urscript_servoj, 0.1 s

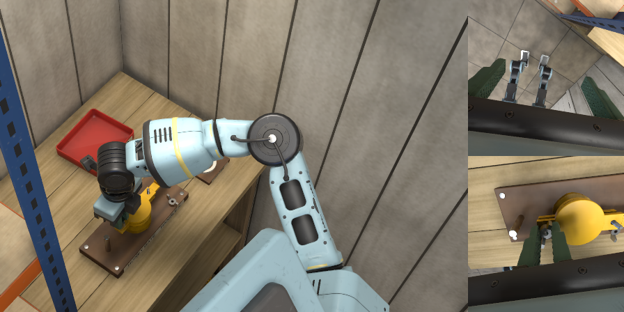R joints -11 129 27 92 119 -69 33, 526 -432 932, 1 0 -100, -25 -97 0, 16. L joints 146 6 -86 88 -65 97 -96, 430 -40 1075, 0 0 -100, 0 -100 0, 110. Torso joints 357. Base. Camera 238 244 2231, 5 -57 -82, -97 -21 8
servoj([-0.1921, 2.2465, 0.4650, 1.6048, 2.0737, -1.2076, 0.5840]) # right
rq_move(218) # right
servoj([2.5543, 0.1126, -1.5091, 1.5437, -1.1258, 1.6868, -1.6705]) # left
rq_move(0) # left
set_torso([0.357])
set_base([0.000, 0.000, 0.0000])

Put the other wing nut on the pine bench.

servoj([-0.1818, 2.2471, 0.4669, 1.6025, 2.0782, -1.2202, 0.5814]) # right
rq_move(255) # right
